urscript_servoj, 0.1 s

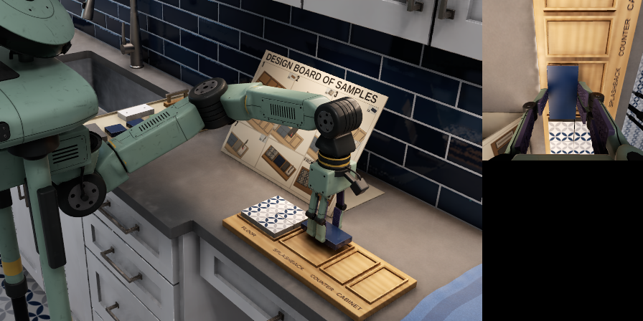R joints 7 112 82 80 69 101 0, 584 -425 970, 1 0 -100, -100 0 -1, 49. Torso joints 576. Base. Camera -259 -1144 1681, 57 68 -46, 77 -63 3
servoj([0.1182, 1.9620, 1.4377, 1.3935, 1.2077, 1.7611, 0.0027])
rq_move(150)
set_torso([0.576])
set_base([0.000, 0.000, 0.0000])

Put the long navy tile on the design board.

servoj([0.1158, 1.9569, 1.4409, 1.4009, 1.2110, 1.7548, 0.0002])
rq_move(171)
set_base([0.000, 0.000, 0.0001])
